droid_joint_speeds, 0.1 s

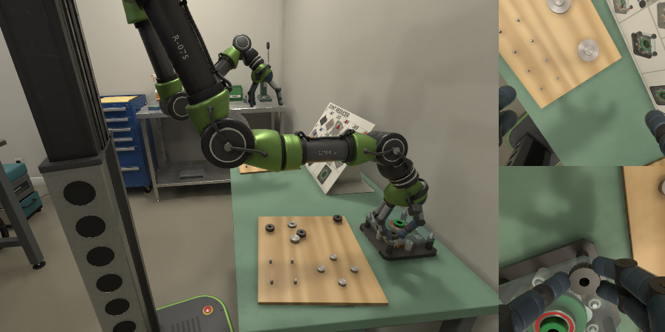R joints 14 13 76 -12 -52 -160, 591 -361 80, -2 1 -100, -88 48 2, 19, tips 0 -18 145, 12 17 147, -12 19 146. L joints 17 5 123 38 -97 127, 515 280 306, 17 3 -98, 65 -75 10, 111, tips 0 65 146, 12 -64 147, -12 -64 147. Torso joints 825. Base. Camera 74 -748 515, 30 86 -41, 94 -34 -3

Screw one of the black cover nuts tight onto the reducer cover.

[-0.14, 0.09, -0.13, -0.86, -0.32, 1.48, 0.96, 0.000, 0.017, -0.008, 0.000, -0.015, -0.005, 0.000, -0.016, -0.006, 0.00, 0.00, 0.00, 0.00, 0.00, 0.00, 0.11, 0.000, 0.000, 0.000, 0.000, 0.000, 0.000, 0.000, 0.000, 0.000, 0.000, 0.000, 0.000, 0.00]
